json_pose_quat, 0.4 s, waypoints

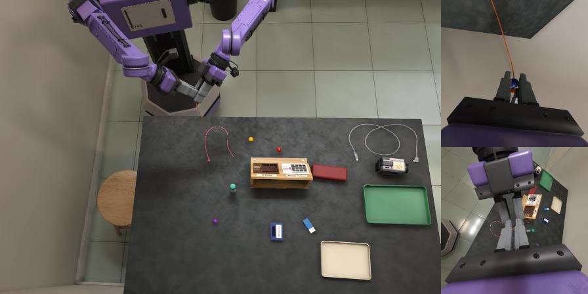R 592 126 393, 20 68 -71, 82 28 49, 8. L 603 139 366, 55 -67 -49, 81 29 51, 18. Base. Camera 1164 179 1447, -32 0 -95, 18 98 -6
{"right": {"position": [0.592, 0.126, 0.393], "rotation": [0.097, -0.474, -0.793, -0.370], "gripper": 0.008}, "left": {"position": [0.603, 0.139, 0.366], "rotation": [0.498, 0.592, 0.630, -0.067], "gripper": 0.018}, "base": [0.000, 0.000, 0.000]}

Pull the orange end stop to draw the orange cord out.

{"right": {"position": [0.587, 0.120, 0.403], "rotation": [0.098, -0.476, -0.792, -0.371], "gripper": 0.005}, "left": {"position": [0.608, 0.138, 0.356], "rotation": [0.498, 0.593, 0.629, -0.067], "gripper": 0.011}}
